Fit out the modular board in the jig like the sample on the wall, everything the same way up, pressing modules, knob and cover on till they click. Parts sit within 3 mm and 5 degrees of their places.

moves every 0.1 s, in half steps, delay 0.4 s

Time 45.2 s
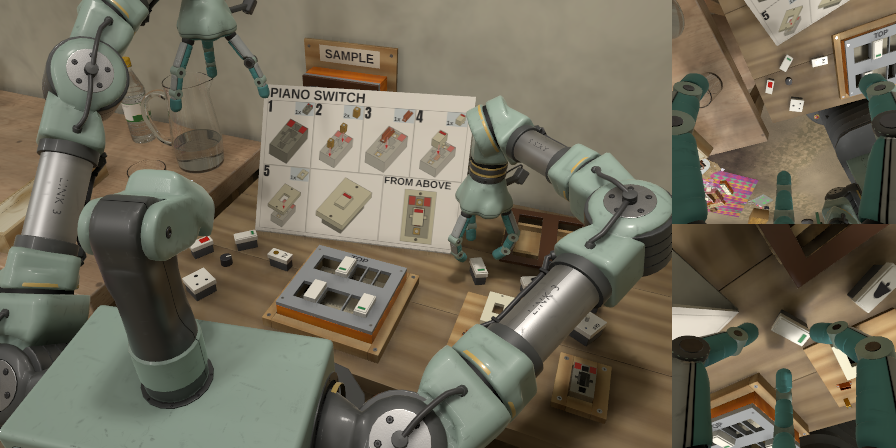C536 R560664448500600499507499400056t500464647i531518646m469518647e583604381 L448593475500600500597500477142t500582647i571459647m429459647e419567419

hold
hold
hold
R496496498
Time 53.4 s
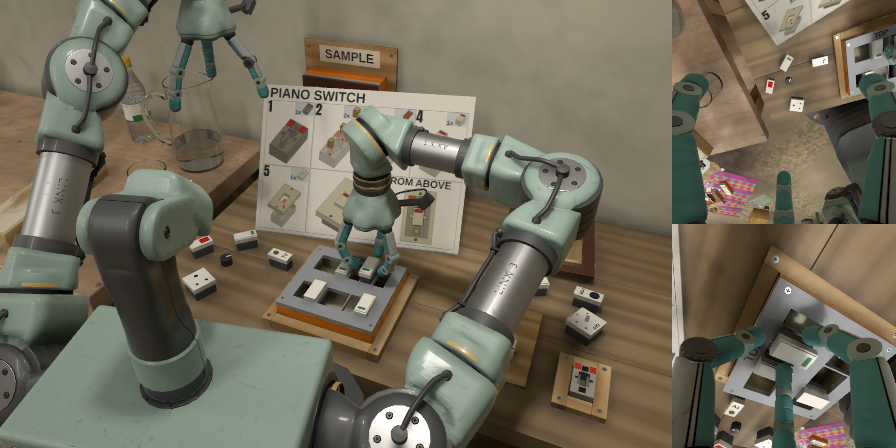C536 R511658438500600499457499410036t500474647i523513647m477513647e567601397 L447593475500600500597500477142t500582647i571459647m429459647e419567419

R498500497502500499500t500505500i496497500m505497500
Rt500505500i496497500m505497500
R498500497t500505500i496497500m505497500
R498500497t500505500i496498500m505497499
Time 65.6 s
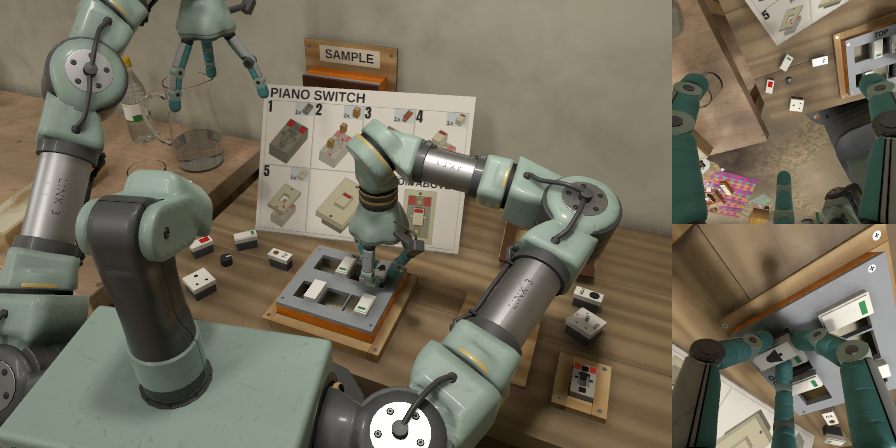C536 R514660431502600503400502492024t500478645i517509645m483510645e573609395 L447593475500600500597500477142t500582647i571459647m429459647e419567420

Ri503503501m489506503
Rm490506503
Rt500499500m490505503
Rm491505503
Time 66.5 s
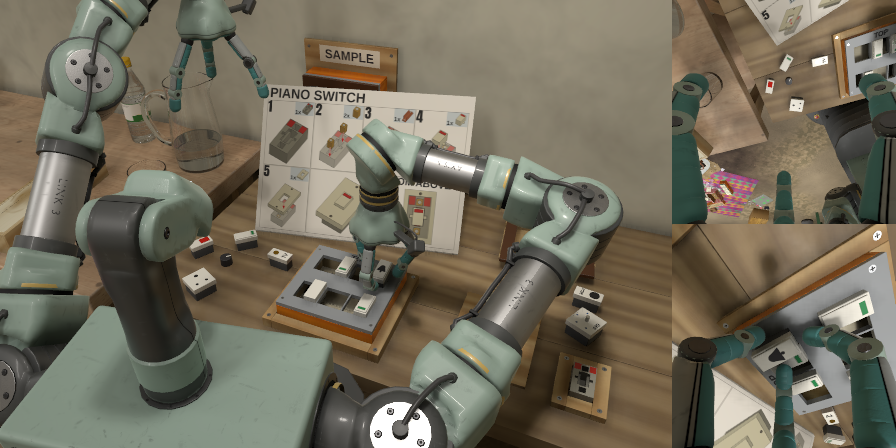C536 R514660431502600503400502492043t500471646i525514646m474515646e573609395 L447593475500600500597500477142t500582647i571459647m429459647e419567419

R500480504m503498500
R504464510t500504500i496498500m504497500
R506462510496500500500t500504500i496498500m505497499
R506472510495500503500t500504500i496498500m505497499
R504488507495500503500t500504500m505498500
Rt500504500i496498500m504498500
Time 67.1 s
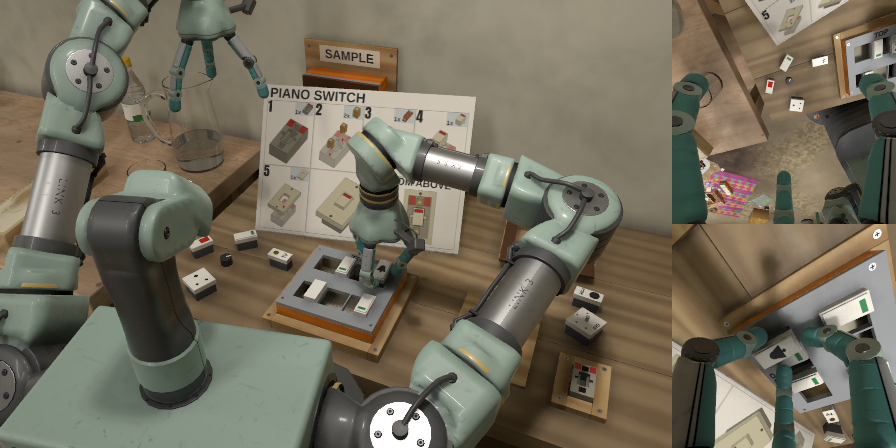C536 R514659432502600503400502492039t500474646i523513646m474515647e573609395 L447593475500600500597500477142t500582647i571459647m429459647e419567420

R499498498t500504500m504498500
Rt500504500i496498500m504497500
R499500494t500504500i496498500m504498500
R499500494t500504500i496498500m504498500
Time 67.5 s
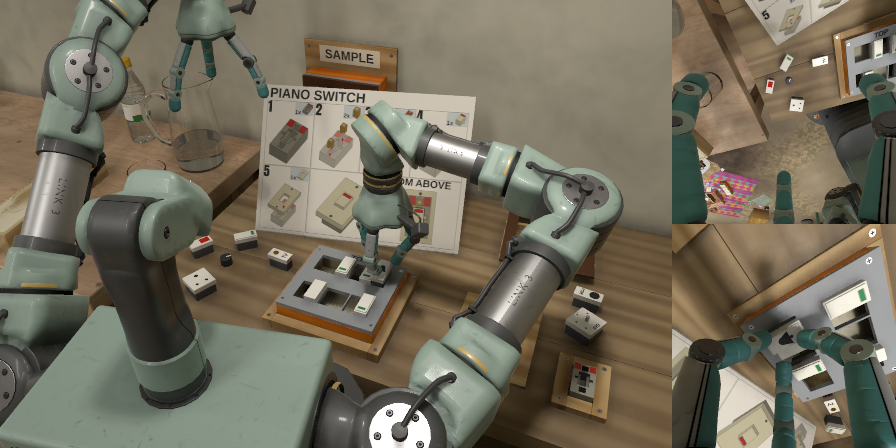C536 R515655434500600500400500492028t500479646i519511646m480512647e572606394 L447593475500600500597500477142t500582647i571459647m429459647e419567419

Rt500504500i496498500m504498500
R498500497t500504500i496498500m504497500
Rt500504500i496498500m504497500
R498500497t500504500i496497500m504497500
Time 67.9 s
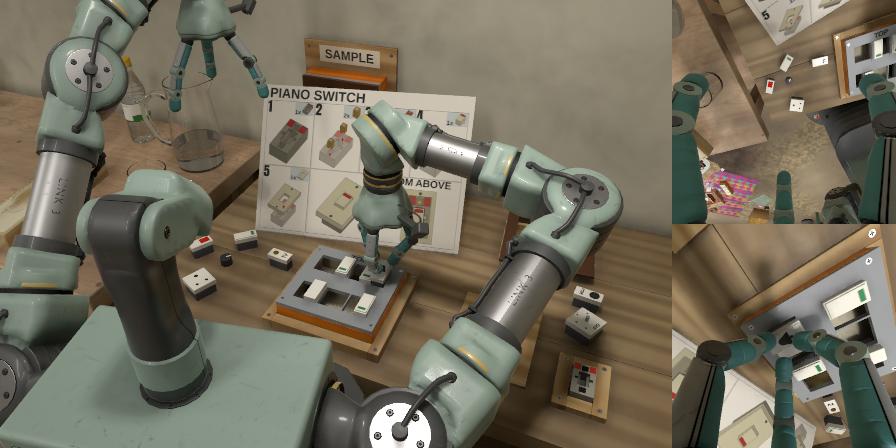C536 R515655433500600500400500492018t500484646i514509646m484509647e572606394 L447593475500600500597500477142t500582647i571459647m429459647e419567419

R498504497t500504500i496497500m505498500
R499508498t500504500i496497500m505498500
R501510502t500504500i496498500m505498500
R500510504t500504500i496498500m504498500
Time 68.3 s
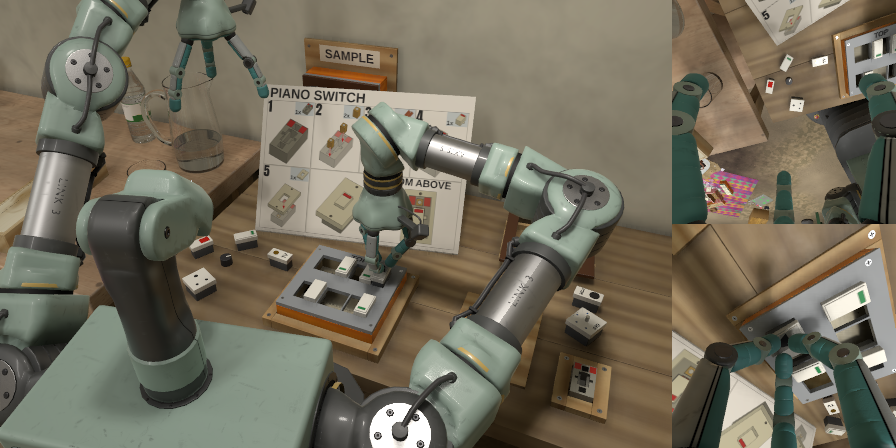C536 R515655433500600500400500492008t500489646i510506647m489506647e572606394 L447593475500600500597500477142t500582647i571459647m429459647e419567419

R502516503t500501499i498499499m501499499
R501524502t500511494i486492491m514492491
R501532502t500520487i474485480m525486480
R500532500t500526482i468482472m531482472
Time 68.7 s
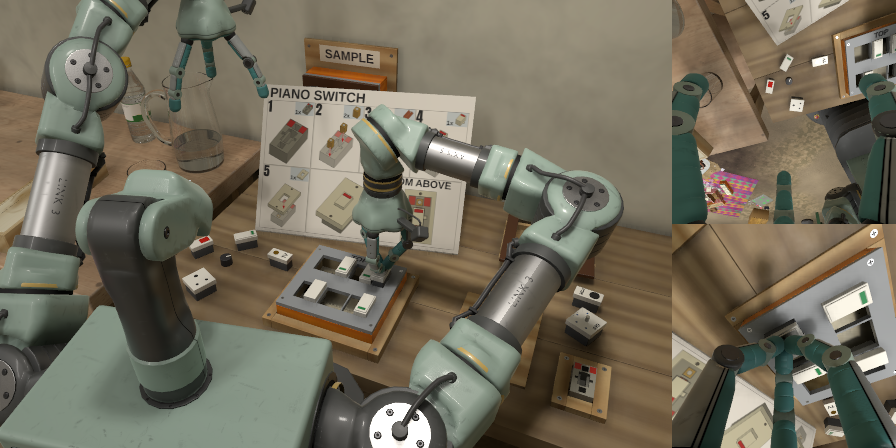C536 R515656433500600501400500492000t500492647i507504647m493504647e573607394 L447593475500600500597500477142t500582647i571459647m429459647e419567419

R500532500t500525483
R500536500
R500536500m530483474
hold
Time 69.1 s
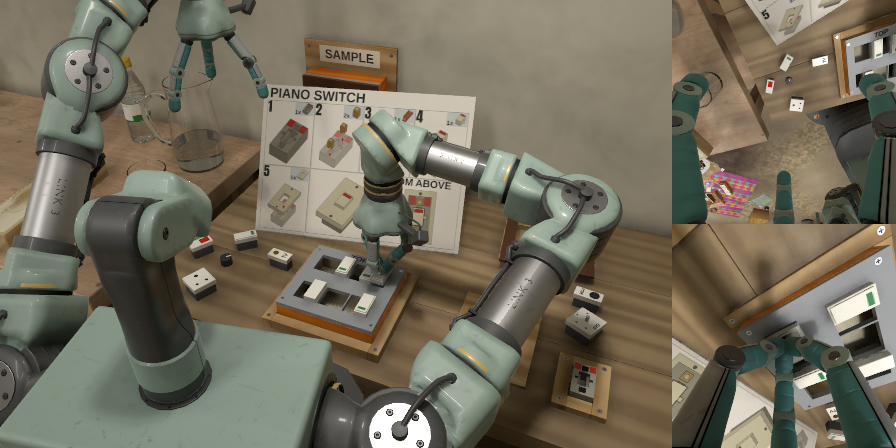C536 R515659433500600501400500492000t500494645i505503646m495503646e573609395 L447593475500600500597500477142t500582647i571459647m429459647e419567420

hold
R500518500t500523484i471483474m529483474
R500508500t500509493i484491487m516491487
R503488498t500480501i514507500m487508500
R511466495500496500500t500464502i535520502m465520502
R533450489500488500500t500460502i536521502m464521502
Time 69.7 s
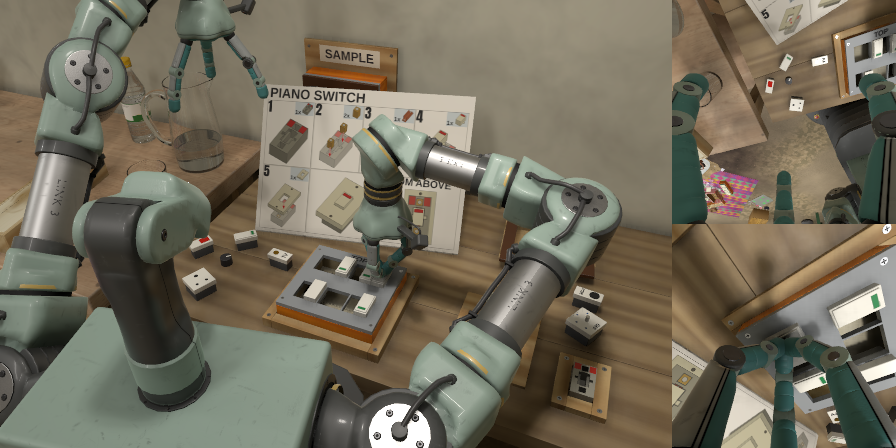C536 R515660433500600501400500492000t500495645i505503645m495503645e573610395 L447593475500600500597500477142t500582647i571459647m429459647e419567420

R557448478500478500500t500472500
R583464470500462500500t500487499
R601480465500448500500
R613492465500434500500
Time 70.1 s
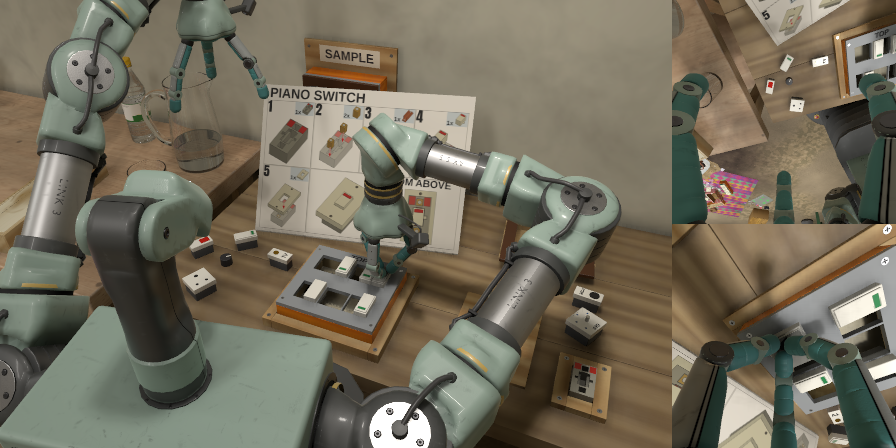C536 R516658434500600500400500491038t500471647i522513647m478513647e574607393 L447594476500600500597500477142t500582647i571459647m429459647e419567420

R617496465500428500500
R619496464500426500500
R618496462500426500500
R618496462499424498500
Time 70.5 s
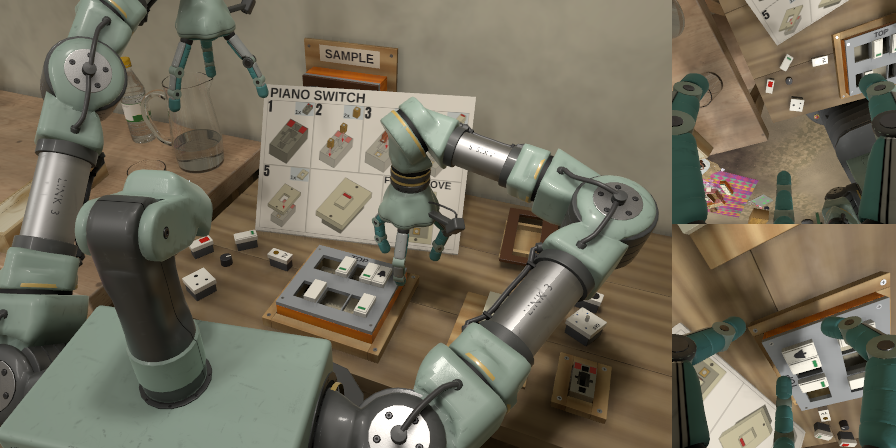C536 R529653429500600500405500470081t500451646i542524646m458524646e583604381 L447593475500600500597500477142t500582647i571459647m429459647e418567419

R618498462501424497500
R619498464501424497500
R619498464502424499500
R616500463500426500500
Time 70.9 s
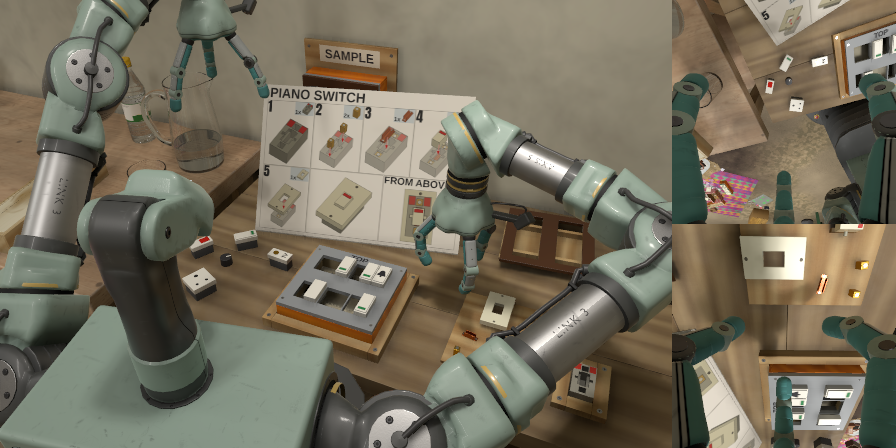C536 R549652423499600500425500434081t500451646i542524646m458524646e592604365 L448593475500600500597500477142t500582647i571459647m429459647e419567419

R614506464500426500500
R606514467499432498500
R594520470501438497500
R580530474501450497500
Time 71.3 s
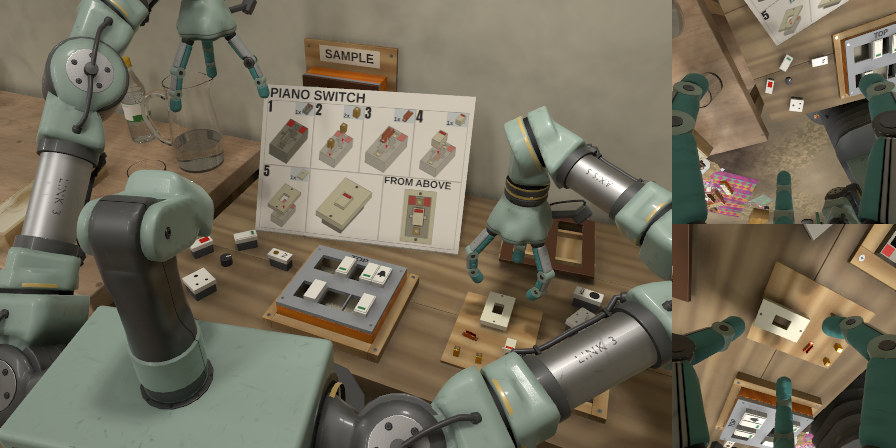C536 R567653418500600501455500411081t500451646i542524646m458524646e597605355 L448593475500600500597500477142t500582647i571459647m429459647e419567419

R564540479501460497500
R545546486499474498500
R527548490500484500500
R511540495
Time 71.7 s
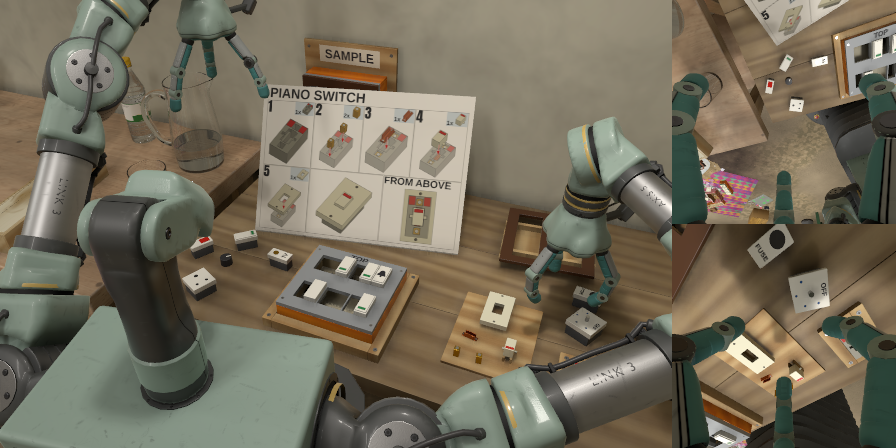C536 R587655412499600500497500400081t500451646i542524646m458524646e600609343 L448593475500600500597500477142t500582647i571459647m429459647e419567420

R502528496
hold
hold
hold
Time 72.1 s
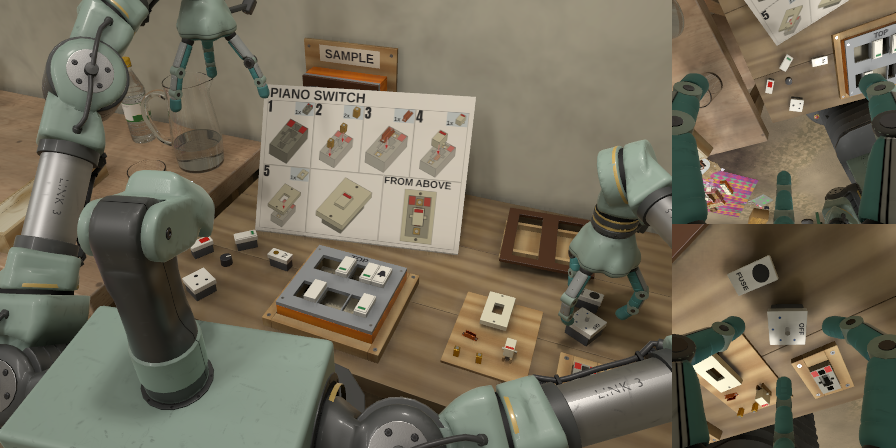C536 R595663410499600500512500401081t500451646i542524646m458524646e602613340 L448593475500600500597500477142t500582647i571459647m429459647e418567420

hold
R499498498
R499500498t500504500i496498500m504498500
R496508498t500512500i489494500m510494500
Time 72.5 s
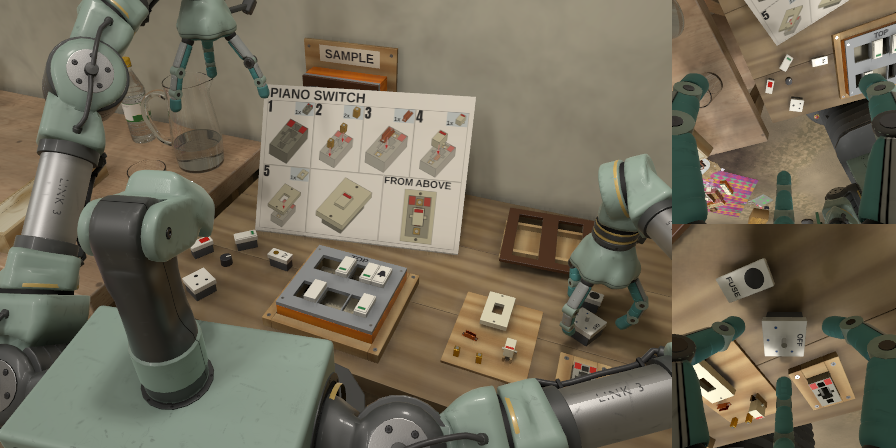C536 R595666410499600500512500401081t500451646i542524646m458524646e602614339 L448593475500600500597500477142t500582647i571459647m429459647e418567420

R496518498t500512500m510494500
R495522496t500512500i490494500m510494500
R496520498t500511500i490494500m510494500
R496512498t500502500i496498499m504498499
Rt500509498i487493496m512493496
Rt500516494i478487490m520489491
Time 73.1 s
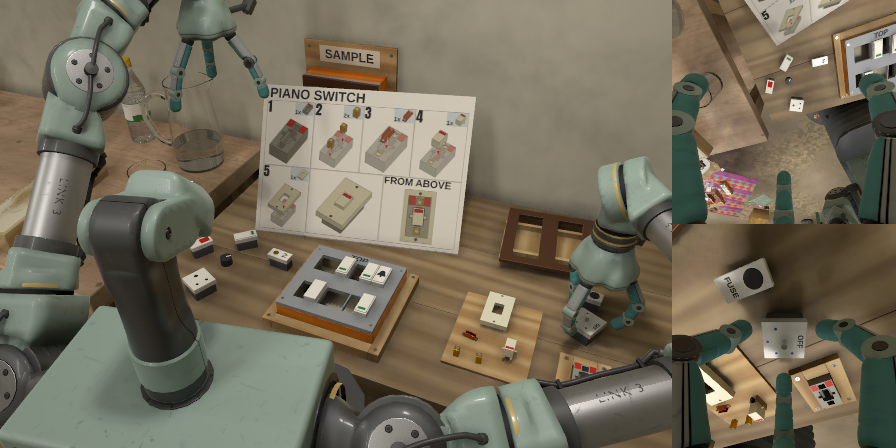C536 R595668410499600500512500401061t500462646i533519647m466519647e602615339 L448593475500600500597500477142t500582647i571459647m429459647e418567420

Rt500521492i475484488m524486489
R499498498i477483488m519489491
Re498490504
Ri478482488m517490491
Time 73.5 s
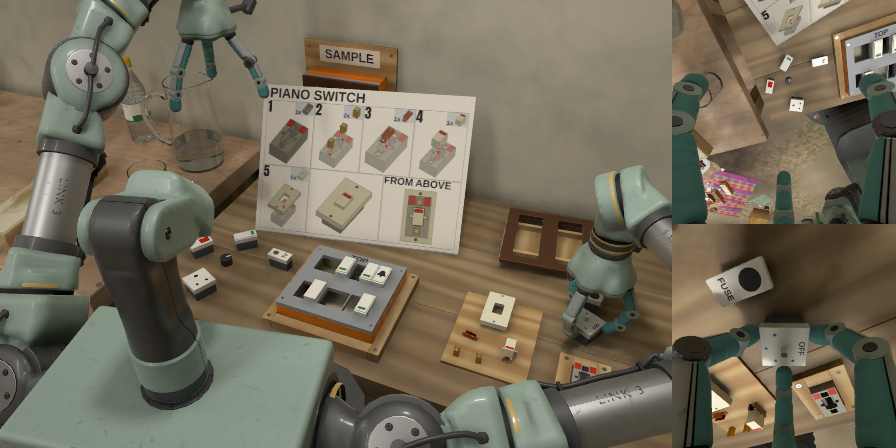C536 R595671409499600500512500401045t500467646i527517646m476514645e602616339 L448593475500600500597500477142t500582647i571459647m429459647e419567420

hold
hold
Ri479481488
R497490499
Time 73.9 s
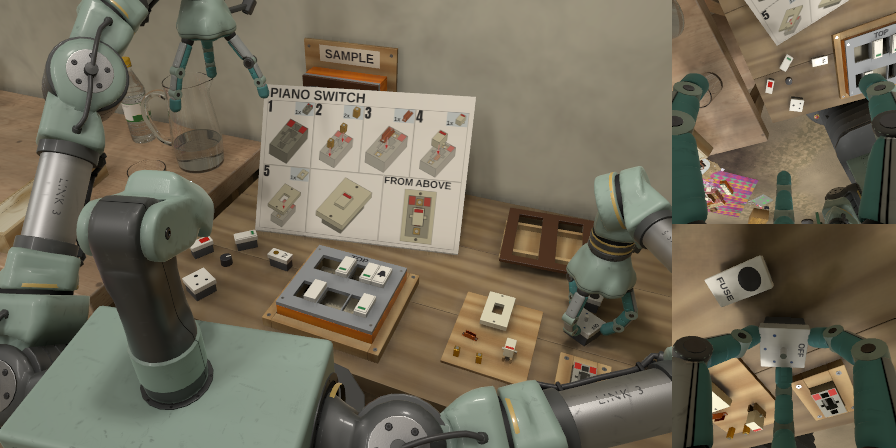C536 R595671409499600500512500401042t500469646i525517645m478512644e602616339 L448593475500600500597500477142t500582647i571459647m429459647e419567420

R497476499
R488450500500494500500
R471420502502484499500
R439404505502462499500t500520492i479481488m516491492
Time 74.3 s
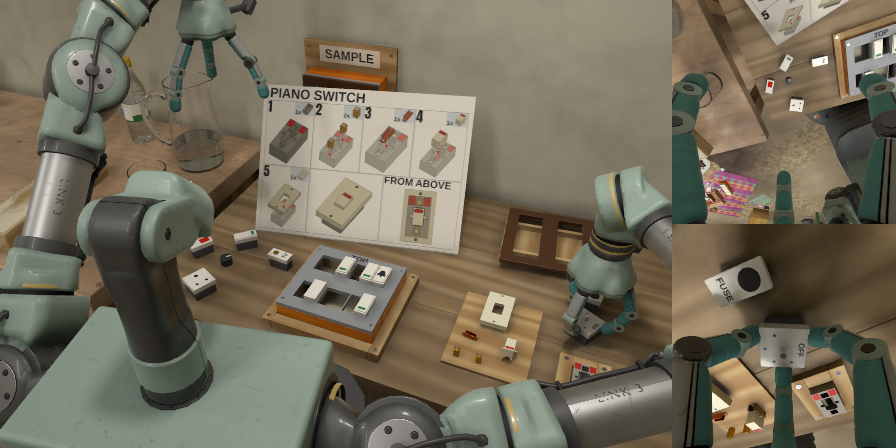C536 R595671409499600500512500401042t500468646i526517645m479512644e602615339 L448593475500600500597500477142t500582647i571459647m429459647e419567420

R402404509502438496500
R372422514502416496500i480480488
R350442516504404495500
R341462517502398496500
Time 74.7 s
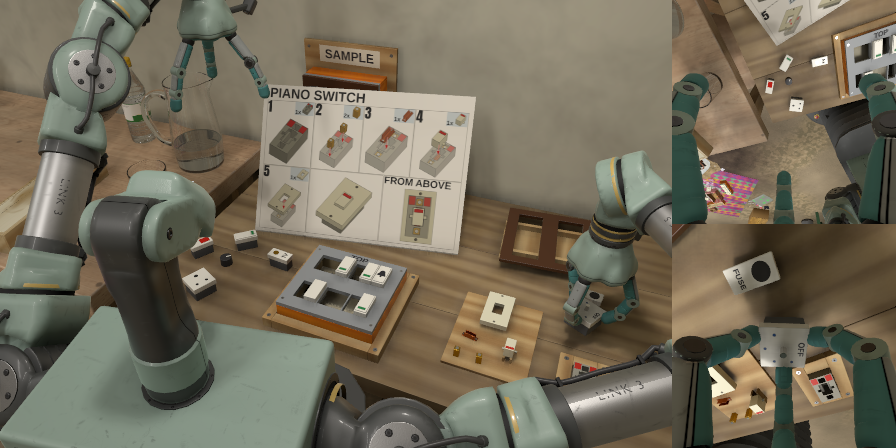C536 R592661410499600501520501402042t500468646i526516645m479512644e601611340 L448593475500600500597500477142t500582647i571459647m429459647e419567420

R336476517502396496500
R334486517502396496500
R334492517504396495500
R332496518504396495500i480479488
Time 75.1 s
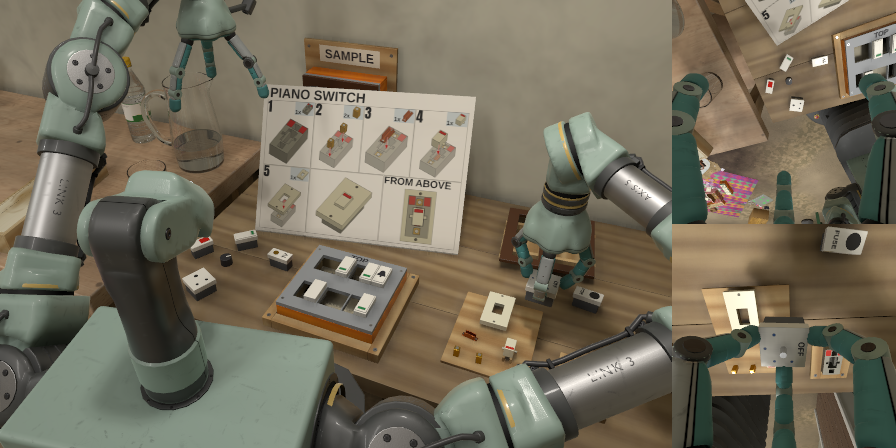C536 R569650413501600503565501424042t500468646i527516645m479512644e597602348 L447593475500600500597500477142t500582647i571459647m429459647e419567420

R332498518503396493500e428456608
R333498519503396493500e414458612
R336498517502398492500i479480488m514491493e403460610
R344500517500404493500e399466603
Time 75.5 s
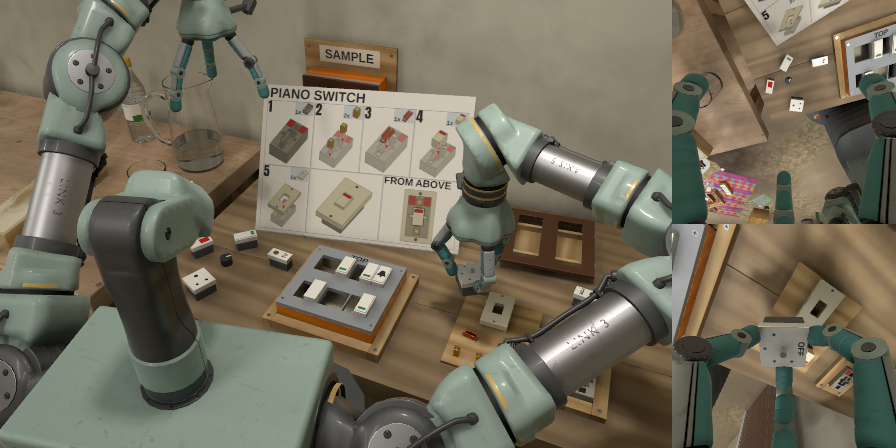C536 R542648416503600505597499474042t500468646i527515645m479512644e590595363 L448593475500600500597500477142t500582647i571459647m429459647e419567420

R356500514500416493500e398474594
R374506513500436496500m513490494
R393516510501458497500
R423526508502476499500
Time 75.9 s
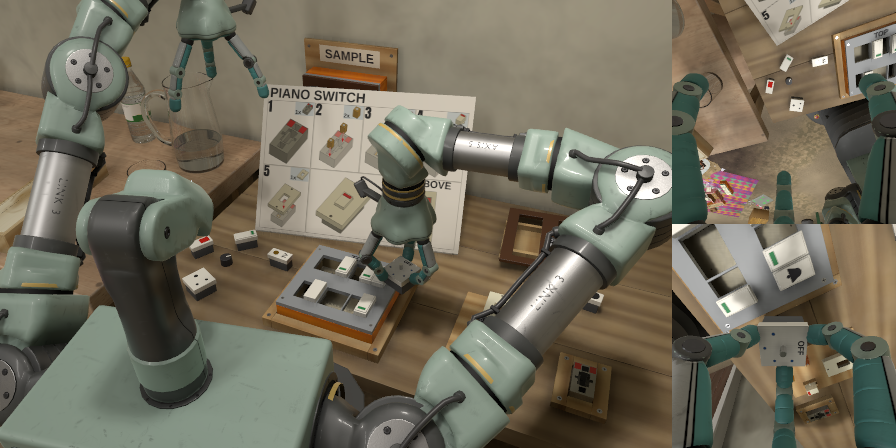C536 R516648419504600508595494532042t500468646i528515646m480512643e575587381 L447593475500600500597500477142t500582647i571459647m429459647e419567419

R455530504
R481526500
hold
R501506497
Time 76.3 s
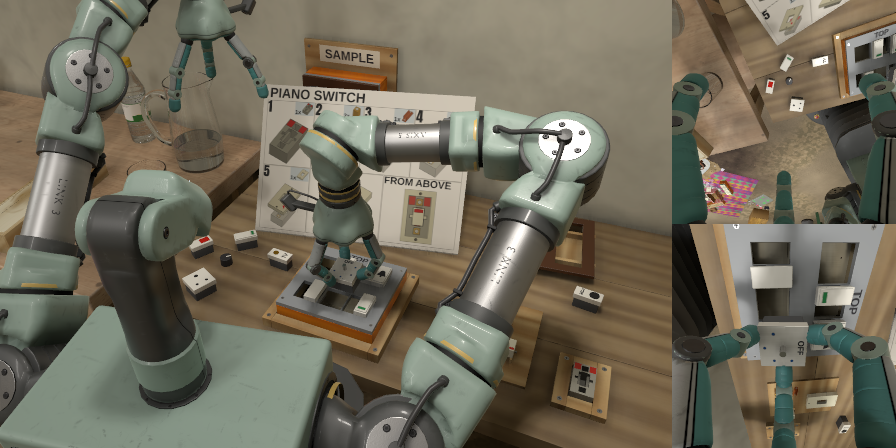C536 R498650422504600509581491558042t500467646i527515646m480512644e563585391 L447593475500600500597500477142t500582647i571459647m429459647e419567419

Rm512491494
hold
hold
R501498497501502502500
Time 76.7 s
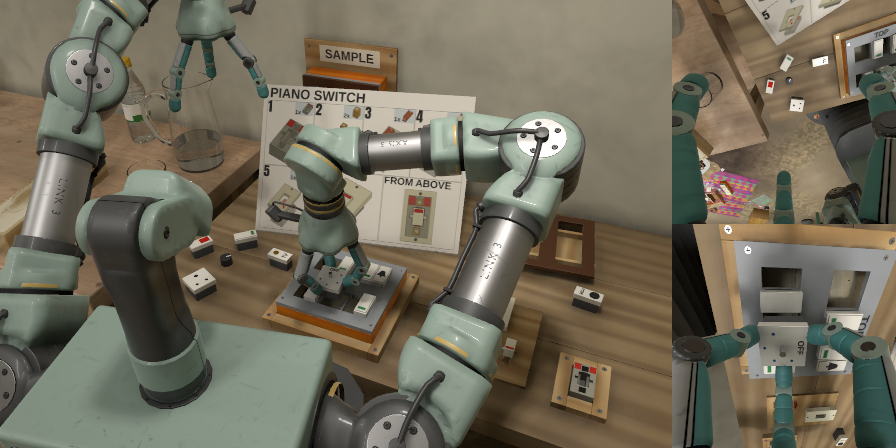C536 R494654422504599510579491560042t500467646i527515646m480512644e558587396 L447593475500600500597500477142t500582647i571459647m429459647e419567419

R502500496501504502500
R502502496501506502500
R502502496501506502500
R501502497m511491494
R501504497
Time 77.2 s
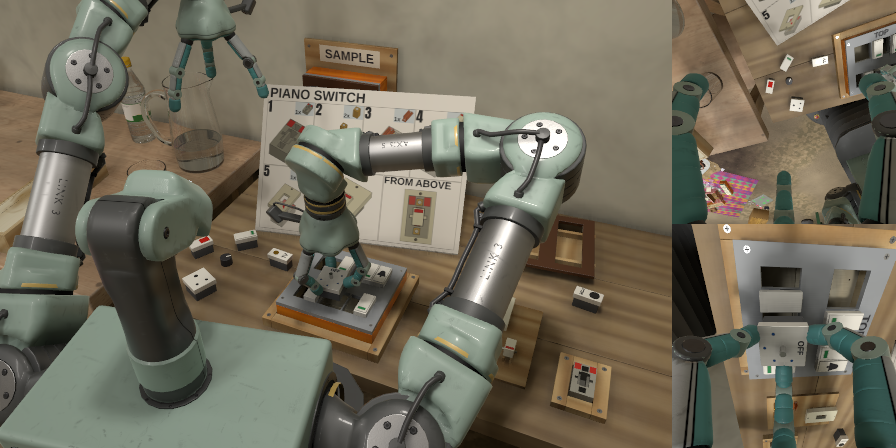C536 R495655422503599510580492559042t500467646i527515646m480512644e559588396 L447593475500600500597500477142t500582647i571459647m429459647e419567419

R499506498
R499510498
R498512497
R497514495i479479488m510491495
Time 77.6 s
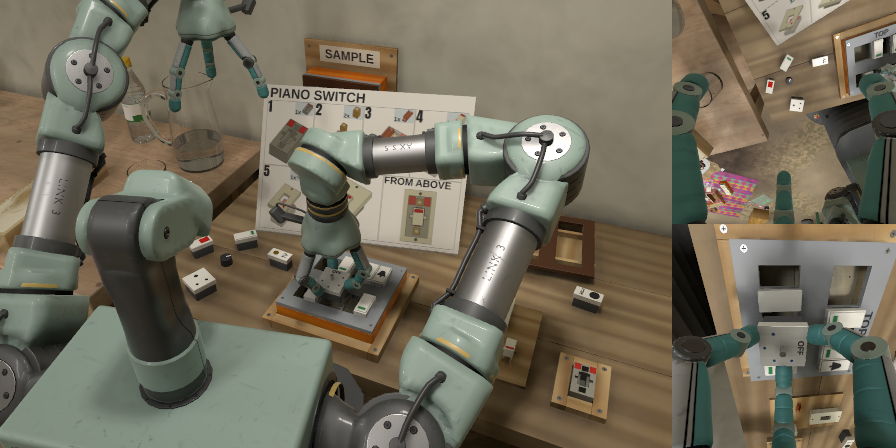C536 R495655422503599510582492557042t500467646i527515646m480512644e560589395 L447593475500600500597500477142t500582647i571459647m429459647e419567419

R497514495498500501500
R495512496497500502500
R497510499490500506500
R502508503484500508500
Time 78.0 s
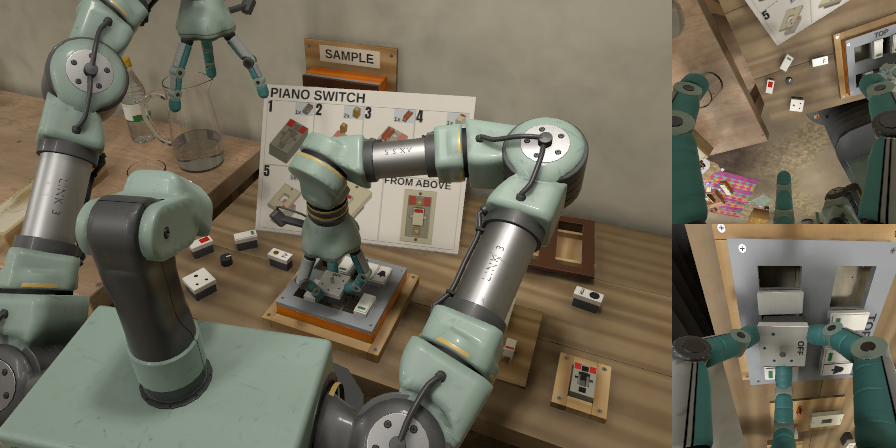C536 R495658422503599510582492557042t500467646i527515646m479511644e560590396 L447593475500600500597500477142t500582647i571459647m429459647e419567419

R503510505484500508500t501522491m509491495
R504512502489500505500
R500512500
R499512498498500501500
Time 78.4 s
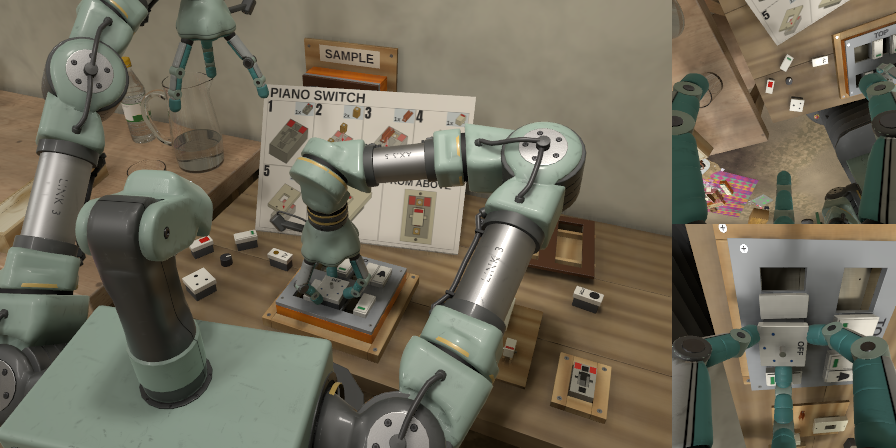C536 R494660422500600506582497557042t500467646i527515646m479511644e561592397 L447593475500600500597500477142t500582647i571459647m429459647e419567419

R499508498
hold
hold
hold
